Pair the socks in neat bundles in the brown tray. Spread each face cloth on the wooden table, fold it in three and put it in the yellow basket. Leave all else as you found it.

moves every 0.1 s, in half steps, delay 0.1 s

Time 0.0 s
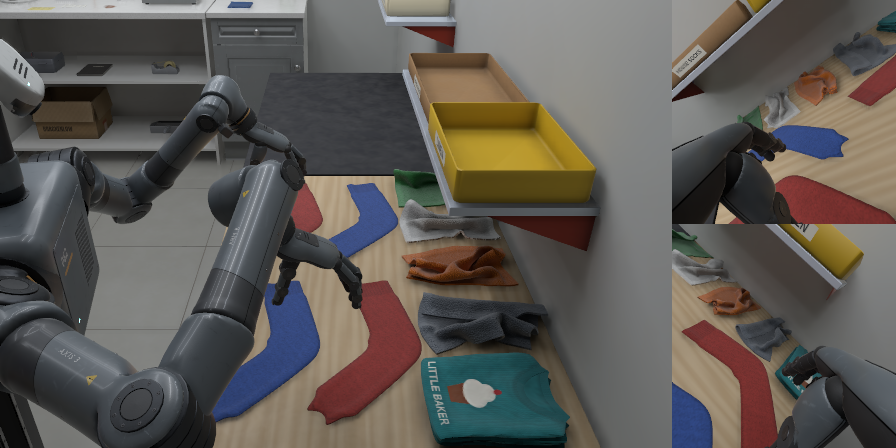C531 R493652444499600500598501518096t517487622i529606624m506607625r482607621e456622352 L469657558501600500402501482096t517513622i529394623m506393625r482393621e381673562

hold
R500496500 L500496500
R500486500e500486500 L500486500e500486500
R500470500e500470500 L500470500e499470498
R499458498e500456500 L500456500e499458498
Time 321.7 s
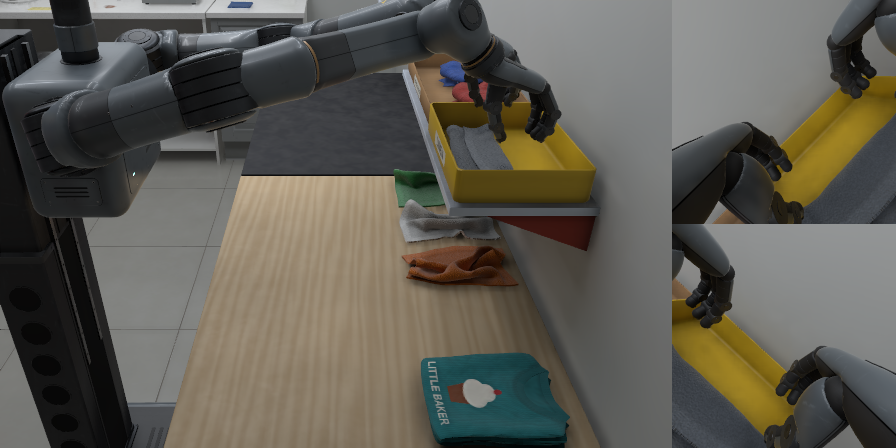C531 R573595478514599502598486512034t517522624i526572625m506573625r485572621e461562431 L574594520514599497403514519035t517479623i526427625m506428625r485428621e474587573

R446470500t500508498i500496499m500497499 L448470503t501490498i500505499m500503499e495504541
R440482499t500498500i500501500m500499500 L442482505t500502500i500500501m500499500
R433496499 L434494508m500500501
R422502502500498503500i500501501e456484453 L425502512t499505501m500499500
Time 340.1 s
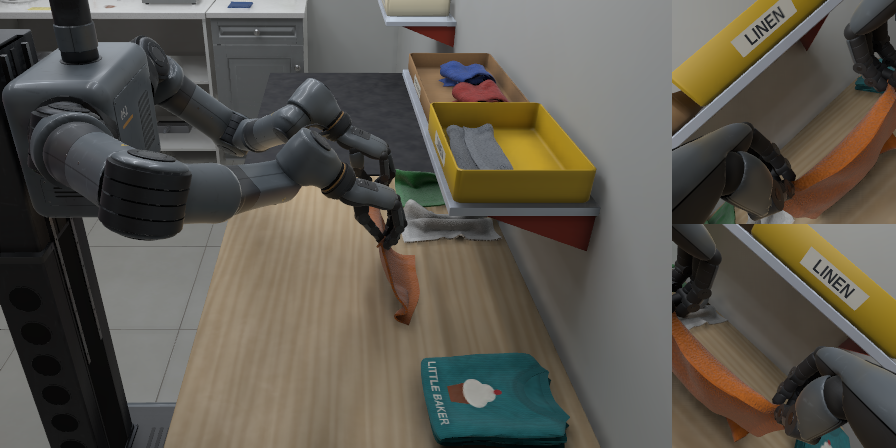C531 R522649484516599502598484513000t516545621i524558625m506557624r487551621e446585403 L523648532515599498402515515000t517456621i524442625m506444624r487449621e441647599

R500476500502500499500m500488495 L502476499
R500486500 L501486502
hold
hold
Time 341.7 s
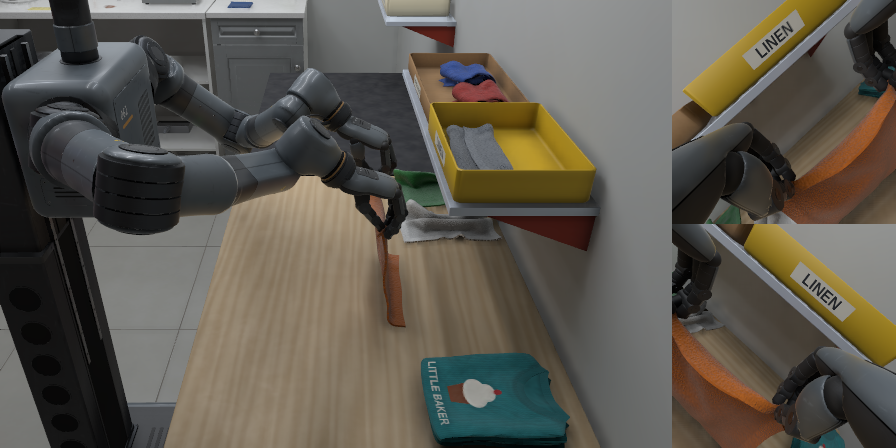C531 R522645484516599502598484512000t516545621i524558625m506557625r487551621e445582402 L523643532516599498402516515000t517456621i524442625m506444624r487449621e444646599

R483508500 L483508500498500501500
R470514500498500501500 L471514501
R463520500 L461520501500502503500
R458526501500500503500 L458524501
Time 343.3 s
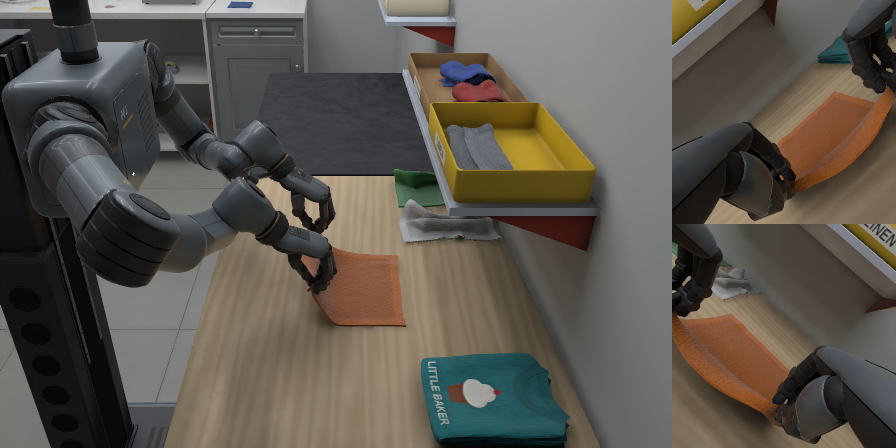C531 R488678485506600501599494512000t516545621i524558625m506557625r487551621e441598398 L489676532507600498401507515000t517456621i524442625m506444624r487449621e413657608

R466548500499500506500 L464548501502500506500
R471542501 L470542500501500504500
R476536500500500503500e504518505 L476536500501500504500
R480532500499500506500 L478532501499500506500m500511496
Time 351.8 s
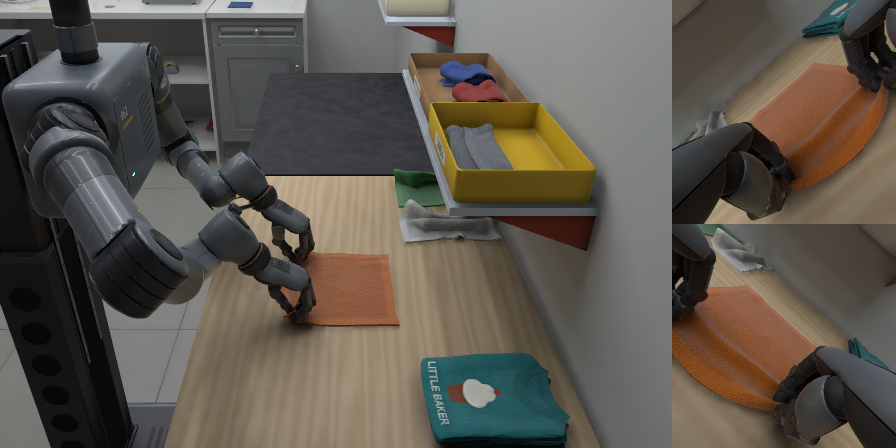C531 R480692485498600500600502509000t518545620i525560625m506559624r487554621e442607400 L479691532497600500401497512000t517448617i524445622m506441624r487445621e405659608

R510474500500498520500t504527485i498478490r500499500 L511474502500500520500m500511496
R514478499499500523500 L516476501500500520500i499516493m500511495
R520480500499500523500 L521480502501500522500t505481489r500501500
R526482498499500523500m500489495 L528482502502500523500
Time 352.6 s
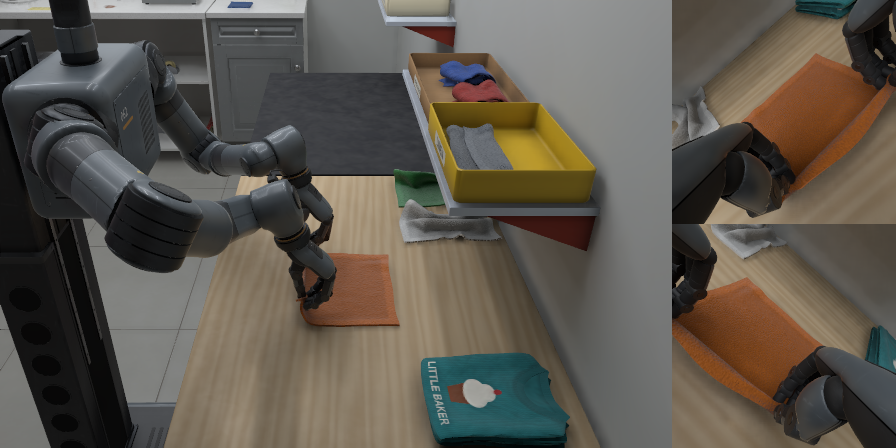C531 R487683485465594500593535510000t517545621i525559625m506558624r487553621e449594405 L488682533465594500407465512000t516448618i524445623m506442624r487446621e425659597

R530504498499500523500 L533504501501500522500r500501500
R532508499500500520500 L530510500500500520500
R530514500500500520500 L531514502500500520500
R530520500500500520500 L531520502500500520500
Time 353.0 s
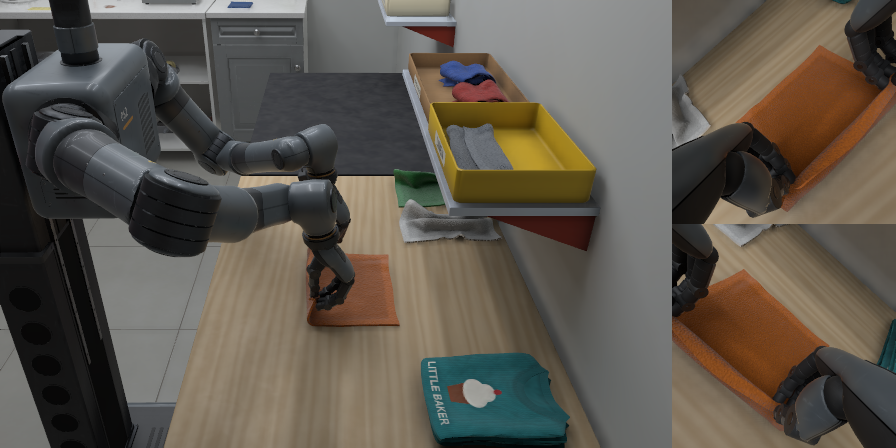C531 R494684485450587500586550510000t517545621i525559625m506558624r487553621e455594410 L494683533450586500414450512000t516448618i524445623m506442624r487447621e433657592

R530524500500500520500 L533524501501500519500
R526524498501502514500 L527524500501500514500
R519518499500500510500 L518518501500500510500
L507510500
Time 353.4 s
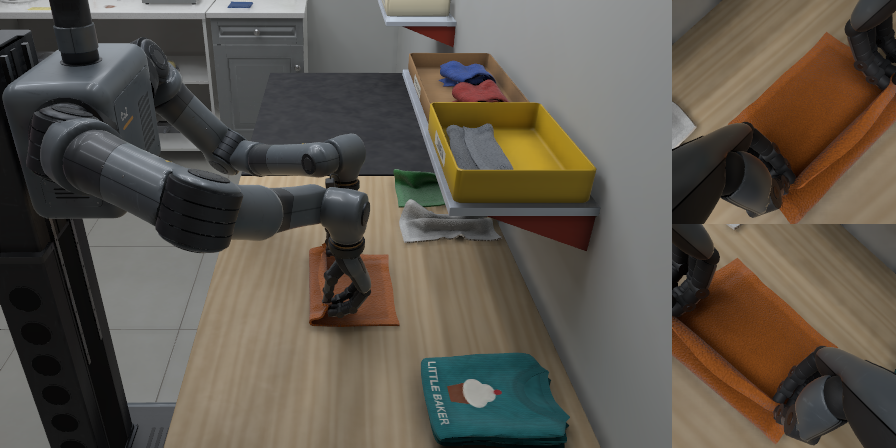C531 R499688485440580501580560510000t517544621i525559624m506558624r487553621e458597415 L499687533439580501421440512000t516448618i524445623m506442624r487447621e438655589

R500502500
hold
hold
R502500499 L501500502
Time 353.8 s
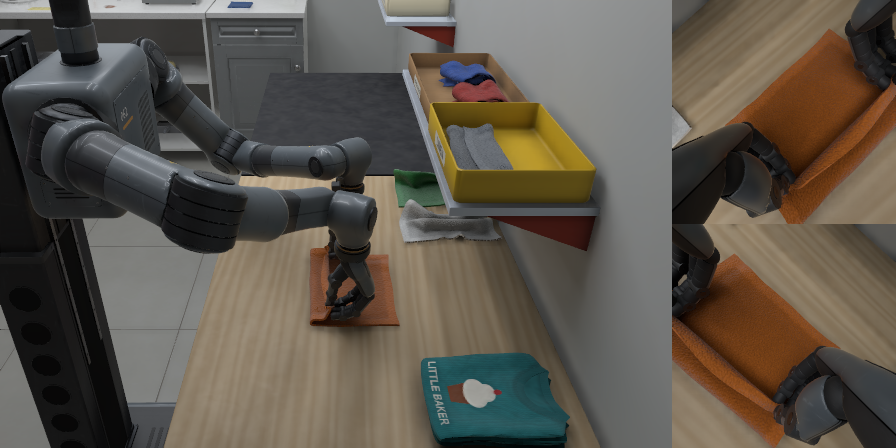C531 R500690485438579500578561510000t517544621i525559624m506558624r487553621e459598416 L500689533438578500422438512000t516448618i524445623m506442624r487447621e439654588

R504498499 L506500501
R507498500500502500500 L510498500
R510498500 L516498501502500499500
R513498501 L518498501
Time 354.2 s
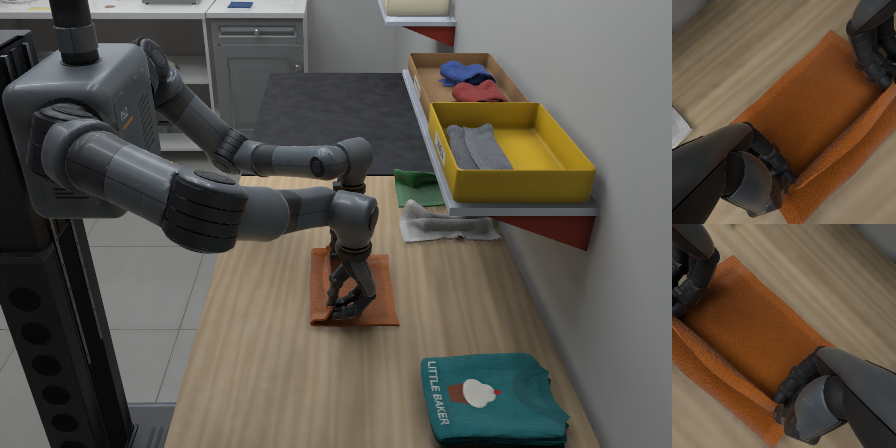C531 R501689485438579501578561509000t517544621i525559624m506558624r487553621e460598416 L502688533438579501422438512000t516448618i524445623m506442624r487447621e441654587

R511498502502500499500t503520490i499483493m500492497r500501500 L514498499500500497500t504488494i499513495m500509496r500499500
R508500501501500494500t501503499i499493498m500498499r500505500 L510500500501500494500t502505502i500503499m500503499r500495500
R504500499500502490500t500491503i500500499m500502501r499507500 L504500499500500490500t501517505i500496501m500499500r499493500
R502498499499500488500t500488503i500501500m500503501r499507500e494490492 L502498499499500486500t500519506i500496501m500498500
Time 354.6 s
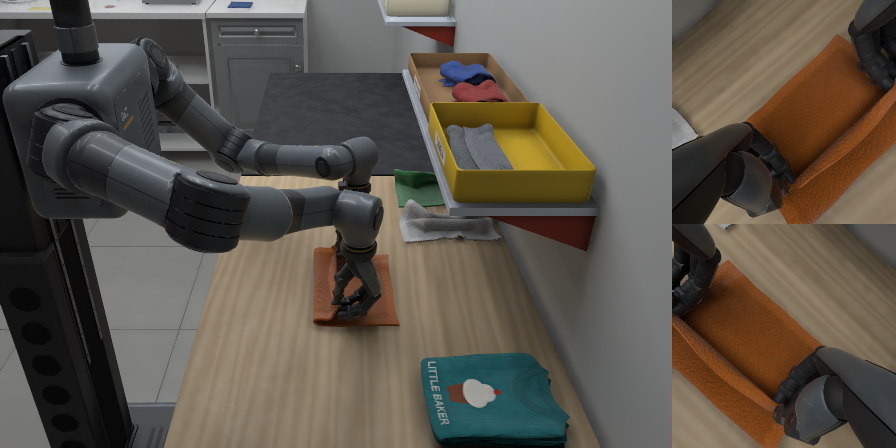C531 R503689485441580501580559509000t517544621i525559625m506558624r487556621e460598416 L505688533441580501420441511000t516450618i524444624m506442624r487445621e441653588

R502498499501500484500t499485502i500504500m500505500r499506500 L500500500500500483500t501521505i501494501m500495500r499494500
R503498500500500480500t499492501i500503501m500502500r500502500 L500500500500500483500t500509502m500497501r500497500
R500502500500500480500t500495500i500505500m500504500r500504500 L500500500499500481500t500506500i500495500m500495500r500495500
R503500500499500478500t500499500i500502500m500502500 L503500500499500478500t500501500i500498500m500498500r500498500
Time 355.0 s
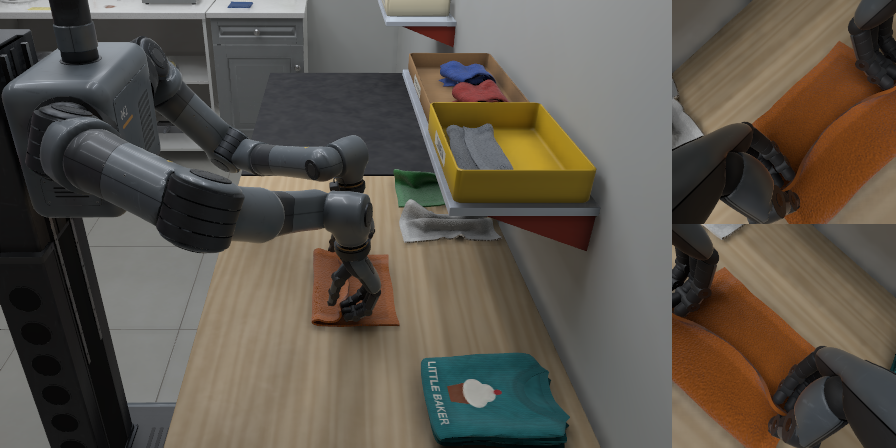C531 R504689485451587501587549509016t517530624i525562625m506562624r486562621e457597413 L506688533451587501414451511015t517470624i525438625m506438625r486438621e438654590

R503500500499500478500t500497500i500504500m500504500r500505500 L504500499499500478500t500503500i500496500m500496500r500495500
R504500499499500478500m500503500 L504500499499500478500m500497500
R509502499500500476500 L507500500500500476500
R510502500500500473500 L508502501500500473500
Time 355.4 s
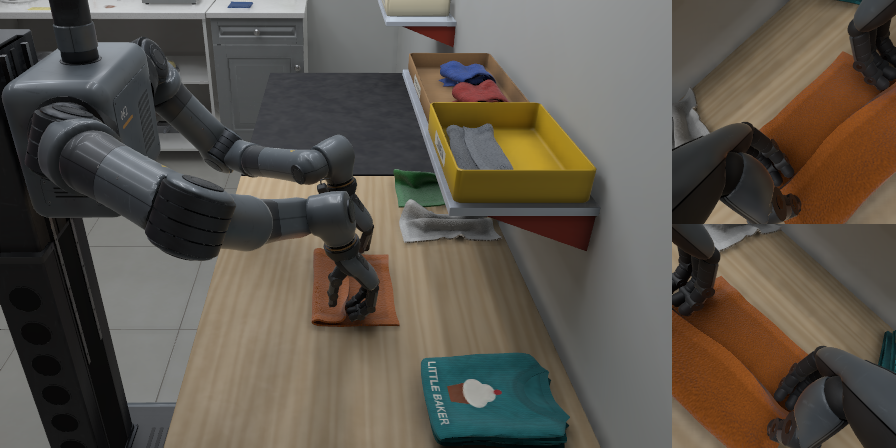C531 R505689485463593501593536509022t517528624i525566625m506566625r486566621e456598411 L507689533464593501407464512021t517472624i525434625m506434625r486434621e434655593

R513502501500500470500 L513502501499500471500
R516500501499500468500t500498500i500502500m500502500r500502500 L514502499499500468500t500502500i500498500m500498500r500498500e476502522
R519500499499500471500 L517502500500500470500t500503500
R522502499500500473500t500498500i500502500m500502500e496514498 L522500499498500474500i500498500m500498500
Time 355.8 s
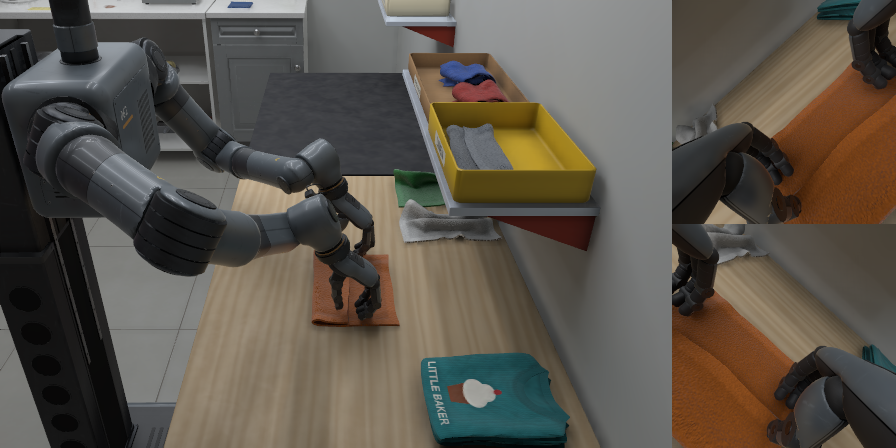C531 R509690485487599500599513509025t516526624i525567625m506568625r486568621e452602408 L511689533488599501401488512025t517473624i525433625m506433624r486432621e428657598

R526502498500500480500e498514501 L524500500499500481500
R530500500500500490500e505508506 L527502500499500488500
R539498499 L537498500
R546496499500500503500 L543496501501500502500
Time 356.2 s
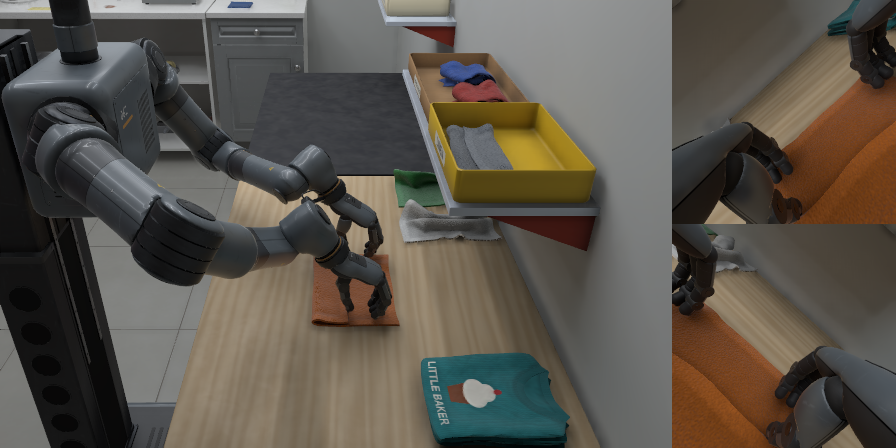C531 R515690485499600500600501509027t516525624i525569625m506569625r485569621e452604409 L516689533499600500401499512028t517475624i525431625m506431624r485431621e428657598

R550492501499500506500 L547494500501500504500
R549492499499500506500 L546494501
R539496499501500504500 L536496501
R524500500 L523500501501500502500
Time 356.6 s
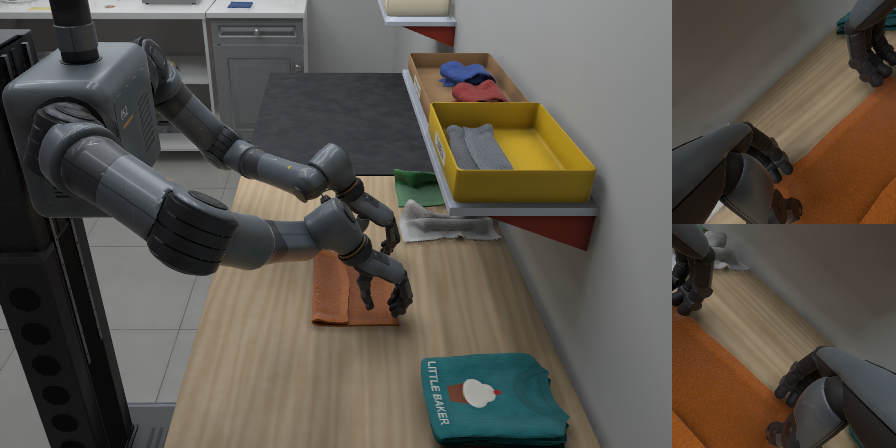C531 R525689485496600500600504509027t516525624i525569625m506569625r485569621e456603413 L526688533498600501401498512028t517475624i525431625m506431624r485431621e435654595

R516508501500500500500 L516508501
R513514501t500499500i500501500m500501500r500501500 L510514500i500499500m500499500r500499500
R507516500 L507516500
R503512500 L504514499
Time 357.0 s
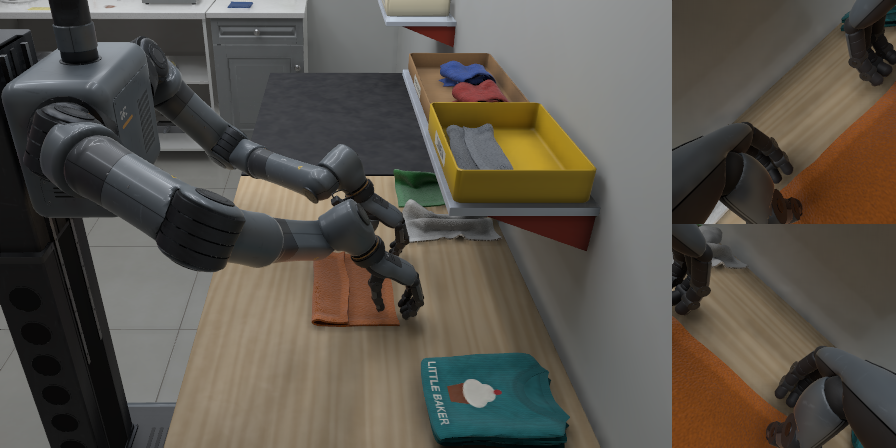C531 R529691485494600500599506509028t516525624i526569625m506569625r485569621e458604415 L529690533497600501401497512028t517476624i526431625m506431624r485431621e437653593

R500508500
hold
hold
hold
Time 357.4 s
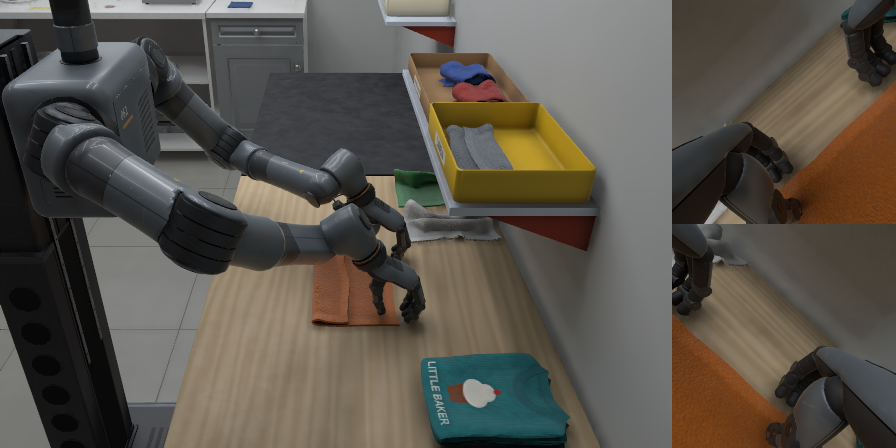C531 R530693485495600500599505509029t516524624i526570625m506570625r485570621e458605416 L530692533497600501401497512029t517476624i526430625m506430624r485430621e437654593

L500502500
R499504498 L498504501
R499506498 L498506501
R500508500 L500506500
R500506500 L500508500
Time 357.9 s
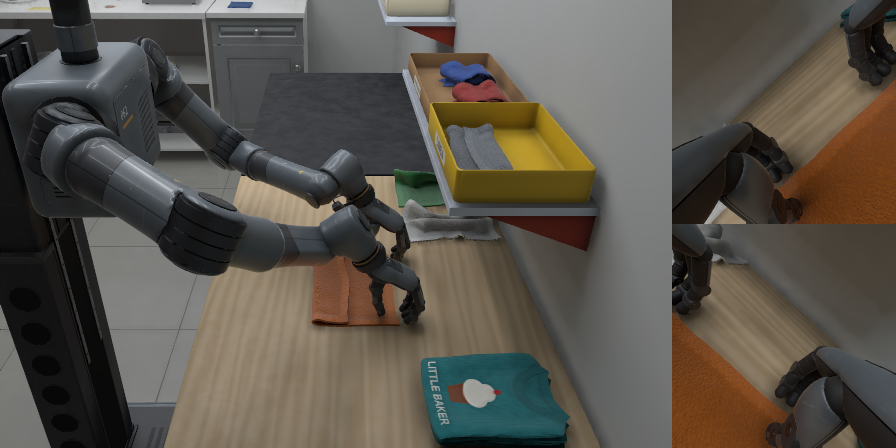C531 R529693485495600500599505509029t516524624i526570625m506570625r485570621e458606416 L530692533497600501401497512029t517476624i526430625m506430624r485430621e437654593

R500506500 L500508500
R500506500 L498508501
R500508500
R500510500
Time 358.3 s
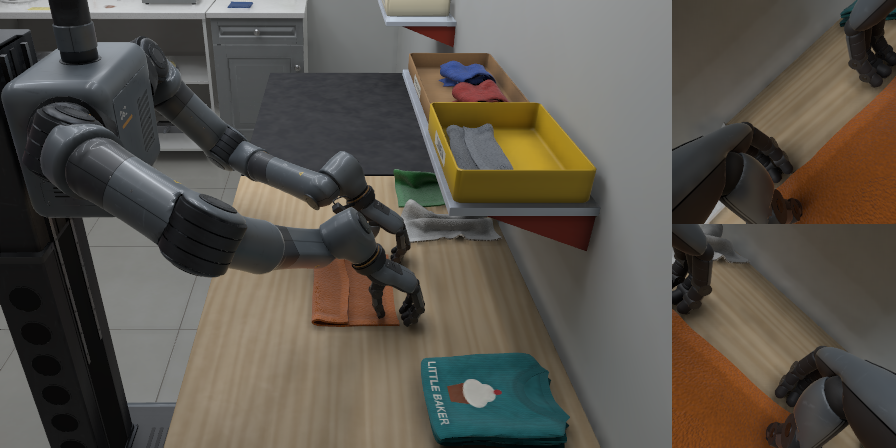C531 R529694485495600500599505509029t516524624i526570625m506570625r485570621e458606416 L530693533497600501401497512029t517476624i526430625m506430624r485430621e437654592

Rt501500500 L500508500t500501500
Rt501503500i500499500m500499500r500495500 Lt500498500i500501500r500505500
R496508501t501509498i500496499m500497499r501494500 L498510501t501491498i500505499m500502499r501506500
R494508499t502518496i499491498m500495499 L496508501t502480494i499511497m500506498
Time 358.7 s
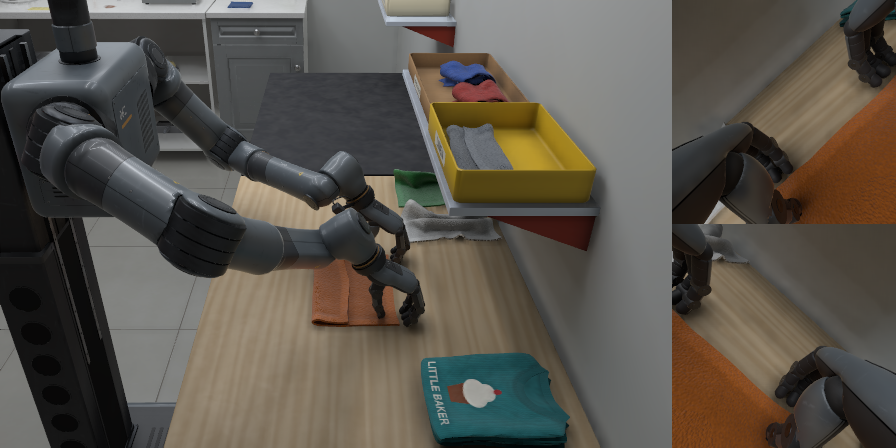C531 R529695485495600500600505509027t516526623i525568625m506569624r486566621e458607416 L530693533497600501401497512027t516474623i526431625m506431624r486434621e437654592

R494508499t503529490i499484495m500492497r500497500 L496508501t504468488i499518494m500509497
Rt503526490i499485496m500492498r500498500 L497508502t504469486i499517494m500510497r500501500
R497506500t503524489i499486495m500491497r500497500 L497504502t503479490i499513496m500508498r500502500
R494504499i499486495m500493498r500497500 L497504502t503480490r500503500
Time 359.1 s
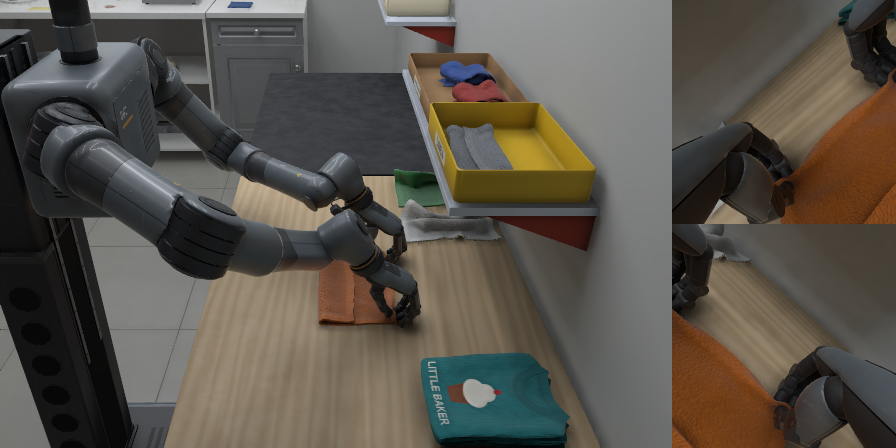C531 R528695485495600500599505509000t518544619i525559622m506560622r486563621e458607416 L529694533497600501401497512000t518456618i525440622m506439622r486437621e436654593

R494506499i499485494m500494498r500496500 L496506501t503480490i499515495m500506499r500504500
R494508499t503521489i499483494m500493498r500496500 L494508502t503478489i499517494m500507498r500504500
R494508499t503519490i499484494 L494508502t503479490r500503500
R492508499t504522489i498482494m500492498r500498500 L494508502t503478488i498518493m500508497r500503500
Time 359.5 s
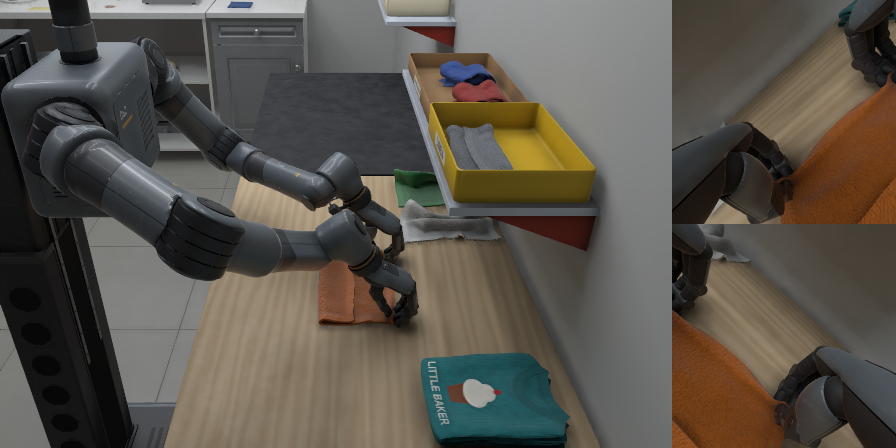C531 R528695485495600500600505509000t517545619i525560623m506559623r486558621e457607415 L528694533498600501401498512000t518455619i525440623m506440623r486441621e435655593

R492508499t504522488i498481493r500498500 L494508502t504477488i498519493r500503500
R492508499t504523488m500492497 L494508502m500509497
R492510499t504524487i498480492m500491496r500498500 L494508502
R492510499r500498500 L492510503t504476487i498520492m500509497r500501500
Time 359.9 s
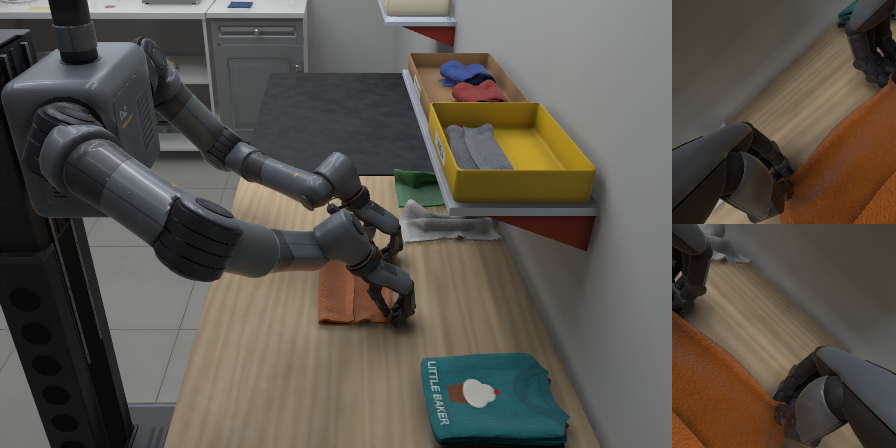C531 R527695485496600500600504509000t517545620i525559624m506558623r487556621e457607415 L528693533498600501401498512000t518455620i525440624m506441623r487444621e435655593

R492508499t504525487i498479492 L492510503i498521492r500501500
L494508502t504475486m500510496
R496510498i498479491m500490496r500499500 Li498521491r500502500
R496510498t505526486r500499500 L497510502t504474486i498521491m500510496
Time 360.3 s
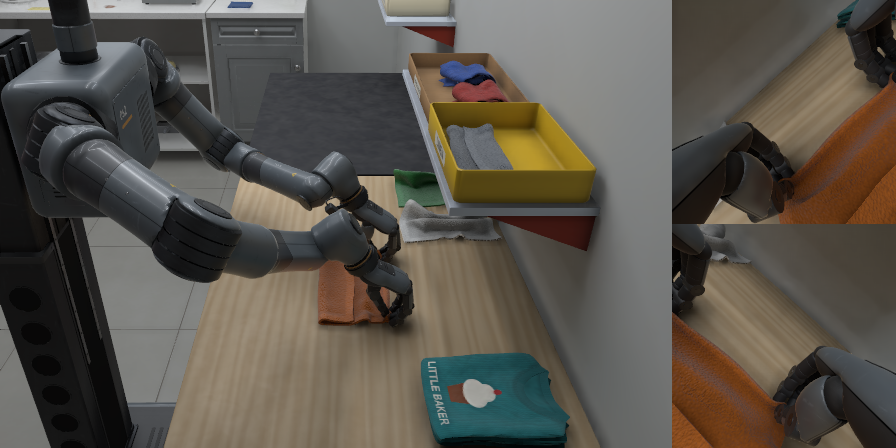C531 R526695485496600500600504509000t517545620i525559624m506558624r487554621e457607414 L527693533498600501401498512000t518456620i525441624m506442624r487445621e434655594

Ri498478491
Rr500499500
Rm500489495 Lt504473485
Rt505527485r500499500 Lr500501500
Rr500499500 Li498522490m500511495
Ri498477490
R496506498498500501500 L498506501500500500500
R494500499499500498500r500499500 L497500502500500497500
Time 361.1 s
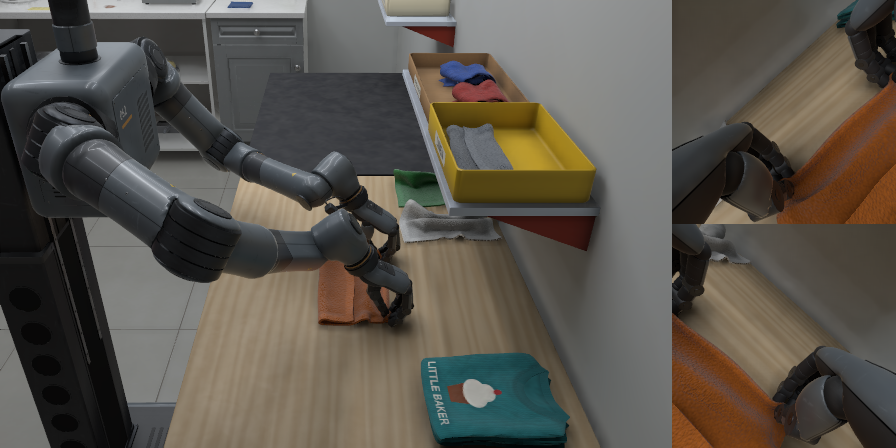C531 R526695485496600500600504508000t517545621i525559625m506558624r487553621e456607414 L527693533498600500401498512000t518455620i525441624m506442624r487447621e434655594

R494490499500500493500 L496492501501500494500
R493478500498498487500m500489495 L496480501500500490500
R492472499497498482500 L493472500499500486500
R488472501499500481500 L491474501500500483500
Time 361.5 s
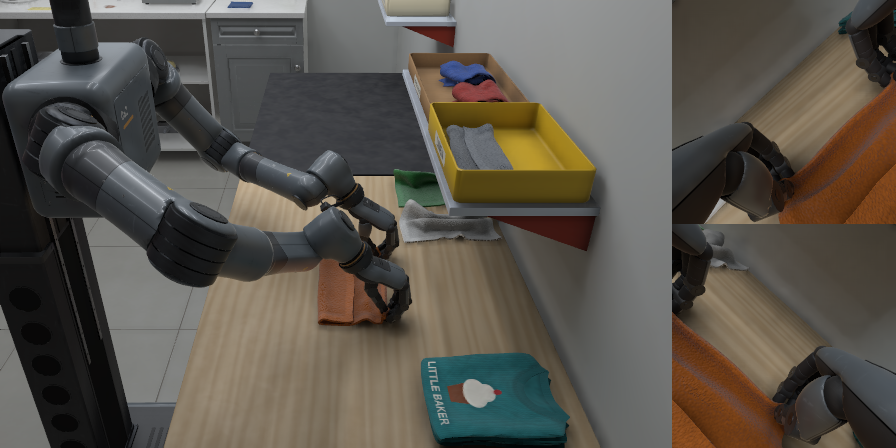C531 R525691484504600499599496509000t517545621i525558625m506558624r487552621e454607411 L526690534505600500401505512000t518455620i525441624m506442624r487447621e431656596

R486476501500500480500t505528484 L490476500499500481500
R484478499501500477500 L486478501499500478500
R480480500500500476500 L480480500500500476500
R473482500498500474500m500488495 L473480500500500476500
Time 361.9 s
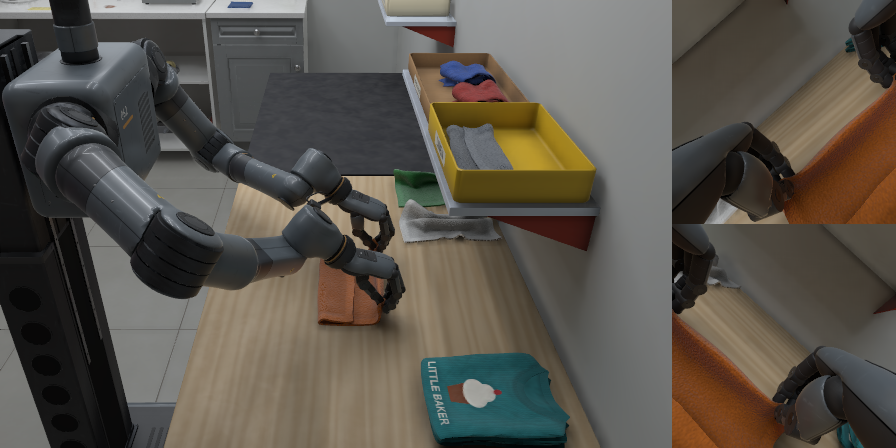C531 R523686484519598499598482509000t517545621i525558625m506558624r487552621e451609408 L524685534519598500402519512000t518455620i525441624m506442624r487447621e427657598

R468484501500498473500e479512485 L468484501498500474500
R468488501500498473500 L467488502500500473500
R468496501500500476500 L467494502500500473500
R468504501501500477500 L468502501500500476500
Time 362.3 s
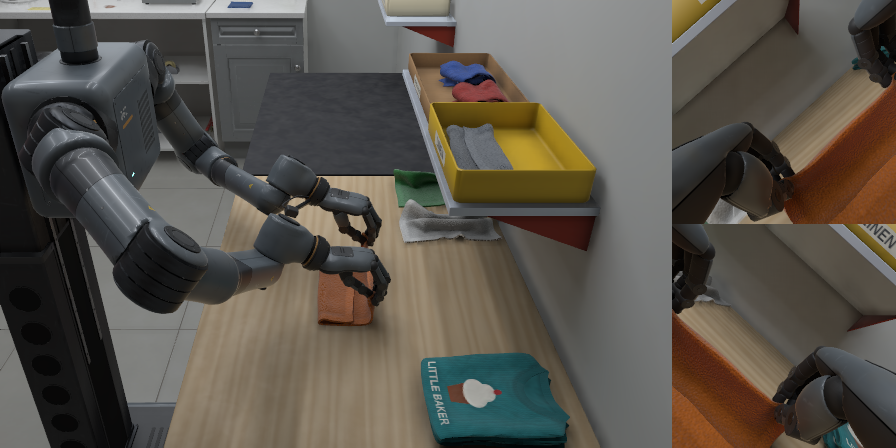C531 R517683485538593499592463510000t517545621i524558625m506558624r487552621e446611405 L518682534538593500408538512000t517455620i525441624m506442624r487447621e417660601

R468508501499500478500 L470510500499500478500e453504510
R468512501499500478500 L468514501499500478500e453504507
R468518501499500478500 L468518501499500478500e449504505
R467526499499500478500r500499500 L467524502499500478500e451504501
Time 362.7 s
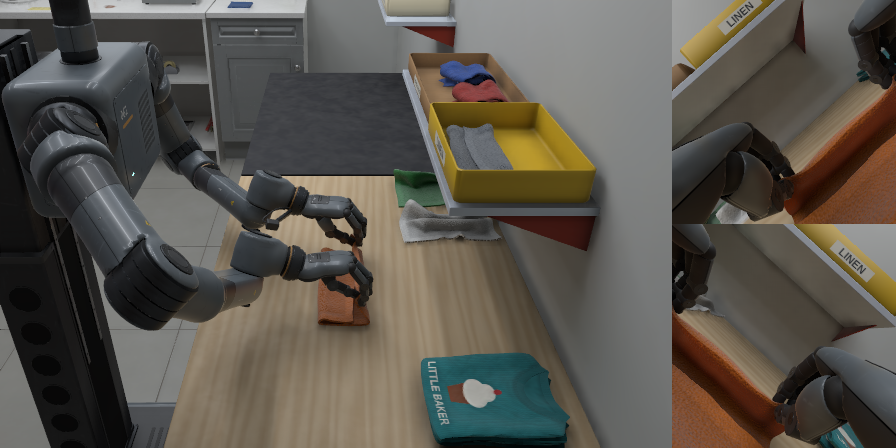C531 R510685485554584499584446510000t516545620i524558625m506558625r487552621e442619404 L511684534554584499417554511000t517454620i525440625m506441624r487447621e403661603

R470526500500500480500 L471524501500500480500
R477522499499500486500 L476522500499500486500
R486514501500500493500 L486516501500500493500
R494508502500500497500 L493508500500500497500i498523490
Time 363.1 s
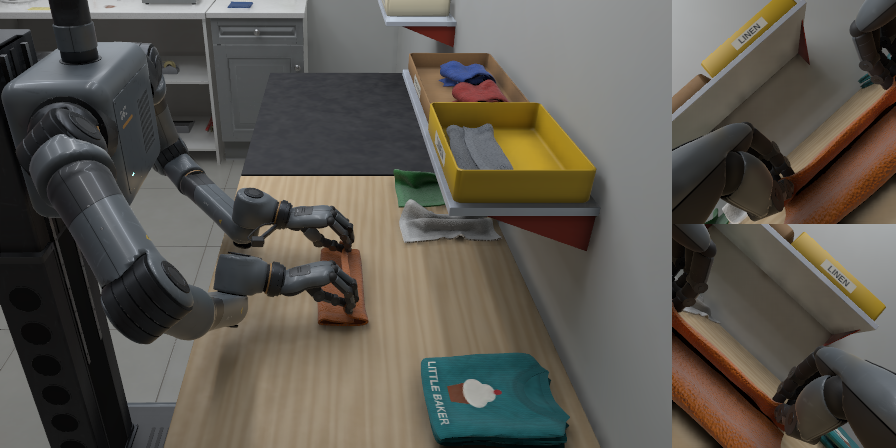C531 R505689485563578498577438510000t516545620i524558625m506558625r487551621e440624405 L506688534563578499423563511000t517454620i525440625m506441624r487447621e396662603

R500502500
hold
hold
R500498500
R494498499 L498498501499500498500
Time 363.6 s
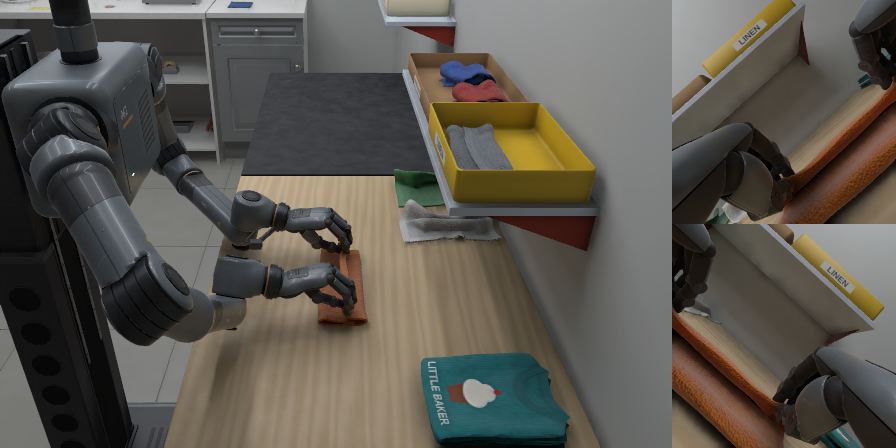C531 R505689485563577499577437510000t516545620i524558625m506558625r487551621e440625406 L506688534563577500423563511000t517454620i525440625m506441624r487447621e396662603

R487496499500500497500 L493496500
R480494500 L487494499
R478494501e498496497 L486494501502500499500
R481496501 L487494499
